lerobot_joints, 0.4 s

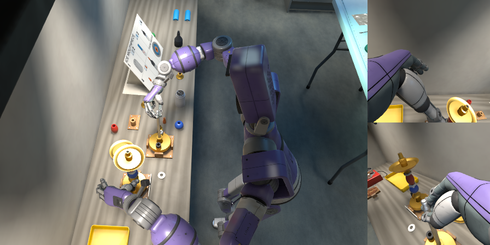R joints 99 72 -98 95 142 -49 -17, 440 -218 274, -34 62 -71, 88 48 0, 4, tips 15 36 124, 24 53 125, 6 57 125, -10 41 58. L joints 79 66 -37 101 97 -63 51, 518 231 475, 7 -76 -64, -100 -9 0, 96, tips 15 12 123, 21 -106 124, 4 -106 125, -13 -107 122. Torso joints 510. Base. Camera 291 733 1522, 2 -59 -81, -100 -5 2
{"right_j1.pos": 98.7, "right_j2.pos": 72.3, "right_j3.pos": -97.9, "right_j4.pos": 95.1, "right_j5.pos": 142.1, "right_j6.pos": -48.8, "right_j7.pos": -17.2, "right_grip.pos": 4, "right_thumb_x.pos": 15.0, "right_thumb_y.pos": 35.8, "right_thumb_z.pos": 123.5, "right_index_x.pos": 23.7, "right_index_y.pos": 53.1, "right_index_z.pos": 124.8, "right_middle_x.pos": 6.3, "right_middle_y.pos": 56.9, "right_middle_z.pos": 124.9, "right_ring_x.pos": -10.0, "right_ring_y.pos": 41.3, "right_ring_z.pos": 58.1, "left_j1.pos": 79.1, "left_j2.pos": 66.5, "left_j3.pos": -37.3, "left_j4.pos": 100.7, "left_j5.pos": 96.7, "left_j6.pos": -62.6, "left_j7.pos": 51.4, "left_grip.pos": 100, "left_thumb_x.pos": 15.1, "left_thumb_y.pos": 12.0, "left_thumb_z.pos": 123.1, "left_index_x.pos": 21.1, "left_index_y.pos": -105.7, "left_index_z.pos": 124.2, "left_middle_x.pos": 4.0, "left_middle_y.pos": -106.2, "left_middle_z.pos": 125.3, "left_ring_x.pos": -12.5, "left_ring_y.pos": -106.9, "left_ring_z.pos": 121.5, "t1.pos": 510.2, "forward.pos": 0.0, "left.pos": 0.0, "turn_left.pos": 0.0}

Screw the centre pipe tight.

{"right_j1.pos": 103.2, "right_j2.pos": 83.0, "right_j3.pos": -104.7, "right_j4.pos": 114.4, "right_j5.pos": 113.3, "right_j6.pos": -24.5, "right_j7.pos": 22.8, "right_grip.pos": 0, "right_thumb_x.pos": 23.4, "right_thumb_y.pos": 82.6, "right_thumb_z.pos": 92.6, "right_index_x.pos": 18.5, "right_index_y.pos": 30.9, "right_index_z.pos": 112.5, "right_middle_x.pos": 4.4, "right_middle_y.pos": 30.5, "right_middle_z.pos": 108.3, "right_ring_x.pos": -10.0, "right_ring_y.pos": 42.6, "right_ring_z.pos": 56.1, "left_j1.pos": 79.3, "left_j2.pos": 66.4, "left_j3.pos": -37.3, "left_j4.pos": 100.6, "left_j5.pos": 96.5, "left_j6.pos": -62.7, "left_j7.pos": 51.5, "left_grip.pos": 100, "left_thumb_x.pos": 15.0, "left_thumb_y.pos": 12.0, "left_thumb_z.pos": 123.1, "left_index_x.pos": 21.1, "left_index_y.pos": -105.7, "left_index_z.pos": 124.2, "left_middle_x.pos": 4.0, "left_middle_y.pos": -106.2, "left_middle_z.pos": 125.3, "left_ring_x.pos": -12.5, "left_ring_y.pos": -106.9, "left_ring_z.pos": 121.5, "t1.pos": 510.1, "forward.pos": 0.0, "left.pos": 0.0, "turn_left.pos": 0.0}
